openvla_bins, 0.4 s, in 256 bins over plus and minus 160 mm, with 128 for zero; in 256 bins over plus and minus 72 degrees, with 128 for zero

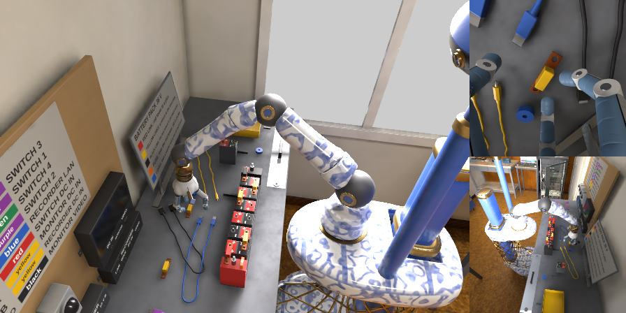R -175 178 1343, -1 73 68, -99 -12 11, 63, tips 0 -68 147, 22 12 147, -22 12 147. Base. Camera 1075, 2 -74 -67

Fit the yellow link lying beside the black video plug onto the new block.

128 138 136 127 128 128 85 128 142 128 128 128 128 128 128 128 128 128 128
